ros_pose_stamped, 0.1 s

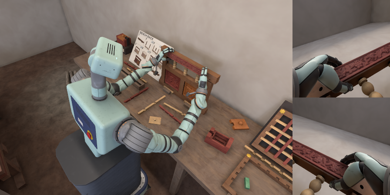R 687 -128 323, 86 50 -1, 1 1 100, 44, tips 13 9 105, 20 66 105, 6 66 105. L 687 139 324, 87 -50 0, 0 0 -100, 44, tips 13 -9 105, 20 -66 105, 5 -66 106. Base. Camera -146 -550 1001, 45 52 -72, 76 -66 0
right_pose: {position: {x: 0.6869, y: -0.1276, z: 0.3232}, orientation: {x: 0.353, y: 0.616, z: 0.610, w: 0.351}}
right_gripper: {position: 0.0443}
right_thumb: {thumb_x: 0.0133, thumb_y: 0.0093, thumb_z: 0.1048}
right_index: {index_x: 0.0204, index_y: 0.0661, index_z: 0.1053}
right_middle: {middle_x: 0.0057, middle_y: 0.0662, middle_z: 0.1054}
left_pose: {position: {x: 0.6872, y: 0.1392, z: 0.3241}, orientation: {x: -0.354, y: 0.611, z: -0.614, w: 0.353}}
left_gripper: {position: 0.0443}
left_thumb: {thumb_x: 0.0128, thumb_y: -0.0087, thumb_z: 0.1046}
left_index: {index_x: 0.0201, index_y: -0.0655, index_z: 0.1053}
left_middle: {middle_x: 0.0049, middle_y: -0.0657, middle_z: 0.1058}
base: {forward: 0.0000, left: 0.0000, turn_left: 0.000}

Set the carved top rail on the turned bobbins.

right_pose: {position: {x: 0.6870, y: -0.1277, z: 0.3195}, orientation: {x: 0.352, y: 0.616, z: 0.611, w: 0.352}}
right_gripper: {position: 0.0294}
right_thumb: {thumb_x: 0.0148, thumb_y: 0.0359, thumb_z: 0.0996}
right_index: {index_x: 0.0190, index_y: 0.0532, index_z: 0.1031}
right_middle: {middle_x: 0.0051, middle_y: 0.0552, middle_z: 0.1021}
left_pose: {position: {x: 0.6867, y: 0.1394, z: 0.3204}, orientation: {x: -0.354, y: 0.611, z: -0.614, w: 0.352}}
left_gripper: {position: 0.0294}
left_thumb: {thumb_x: 0.0147, thumb_y: -0.0350, thumb_z: 0.0995}
left_index: {index_x: 0.0191, index_y: -0.0542, index_z: 0.1033}
left_middle: {middle_x: 0.0048, middle_y: -0.0543, middle_z: 0.1027}
base: {forward: 0.0000, left: -0.0002, turn_left: 0.000}
